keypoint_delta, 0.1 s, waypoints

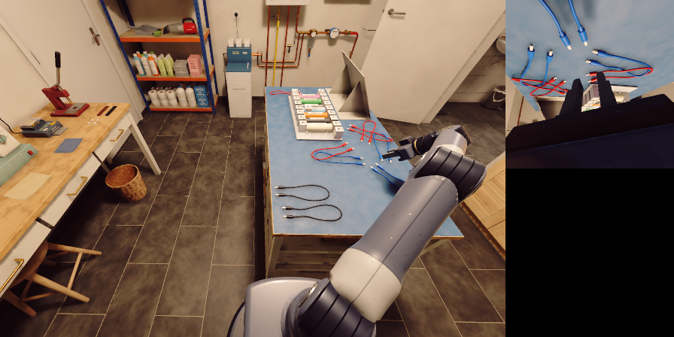R 577 571 605, -24 81 54, -85 10 -52, 25. Base. Camera 692, 0 74 68, 100 0 0

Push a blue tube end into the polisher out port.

R506563511490502495488495497 B500500500
